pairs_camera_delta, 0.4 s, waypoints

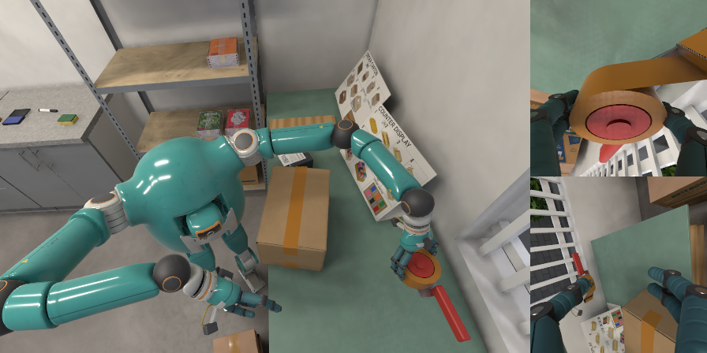R -8 310 631, 76 50 42, -63 37 69, 75, tips 0 -47 146, 12 45 146, -12 45 146. L 439 256 782, 27 81 52, 90 -40 16, 98, tips 0 58 146, 12 -55 147, -12 -58 148. Base. Camera 1015, -9 -63 -78

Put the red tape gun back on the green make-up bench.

R: position x=+0 y=+0 z=+0 grip=+1 thumb thumb_x=+0 thumb_y=+0 thumb_z=+0 index index_x=+0 index_y=+0 index_z=+0 middle middle_x=+0 middle_y=+0 middle_z=+0 | L: position x=+71 y=+58 z=+81 rotation rx=-1.7 ry=-3.0 rz=-4.0 grip=-15 thumb thumb_x=+0 thumb_y=-28 thumb_z=+0 index index_x=+0 index_y=+26 index_z=-1 middle middle_x=+0 middle_y=+22 middle_z=+1 | base forward=+0 left=+0 turn_left=+0.0
